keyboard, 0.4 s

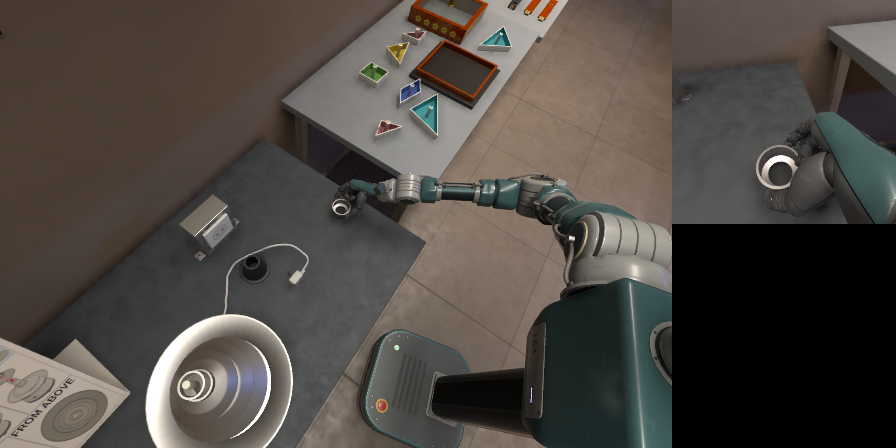R 92 859 512, -54 77 -33, -52 0 86, 34, tips 15 13 125, 15 80 126, 6 44 73, -10 40 64, -22 40 58. Base. Camera 898, 7 88 46, 100 -8 0

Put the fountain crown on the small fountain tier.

> r22 x15 thumb 0 6 -1 index 1 -6 -1 middle 0 0 -3 ring 0 0 -2 little 0 1 -2
